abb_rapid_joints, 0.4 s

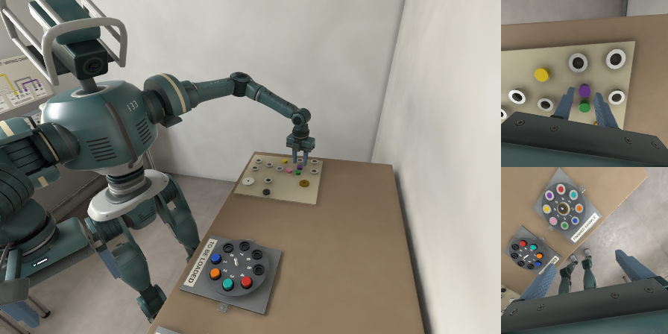R joints 105 52 -89 94 -79 102 -126, 476 -271 1165, 0 0 -100, -18 -98 0, 110. L joints 38 85 -58 80 90 -69 -89, 363 583 906, 0 0 -100, 99 12 0, 37. Torso joints 475. Base. Camera 866 -233 1542, -58 59 -56, 75 66 -9
T_ROB_R: MoveAbsJ [105.4,51.6,-89.1,93.9,-79.2,102.1,-126.3], vmax, fine, tool0;
T_ROB_R: g_MoveTo 110.0;
T_ROB_L: MoveAbsJ [37.7,84.7,-58.2,80.1,89.6,-69.2,-89.3], vmax, fine, tool0;
T_ROB_L: g_MoveTo 36.6;
Set_torso [475.2];
Set_base [0.0,0.0,0.0];

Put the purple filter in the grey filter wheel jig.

T_ROB_L: MoveAbsJ [36.6,83.3,-58.8,78.7,89.1,-67.4,-89.5], vmax, fine, tool0;
Set_base [0.0,0.1,0.0];
